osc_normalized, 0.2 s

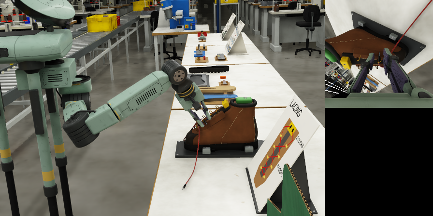R 712 -215 157, 45 37 -81, -86 -5 -50, 24. Base. Camera 463 -1659 647, 7 95 -29, 100 -8 -5

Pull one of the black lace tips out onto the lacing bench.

[0.024, -0.031, -0.029, 0.115, 0.037, 0.132, 0.61, 0.000, 0.000, 0.000]
